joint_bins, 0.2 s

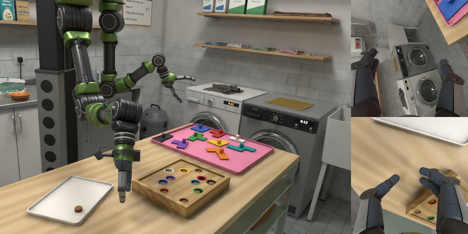R joints 48 25 84 -19 -73 -151, 450 -688 70, 1 0 -100, -22 98 -1, 42, tips 0 -30 145, 12 29 147, -12 29 147. L joints 5 -8 138 -2 -106 5, 518 271 194, 88 16 -44, -44 -8 -90, 126, tips 0 75 145, 12 -74 147, -12 -74 147. Torso joints 661. Base. Camera 685 -1443 548, -12 95 -29, 99 15 7

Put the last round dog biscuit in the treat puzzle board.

147 119 138 137 129 114 84 128 128 128 128 128 128 128 128 128 128 128 128 128 128 128 255 128 128 128 128 128 128 128 128 128 128 128 128 128
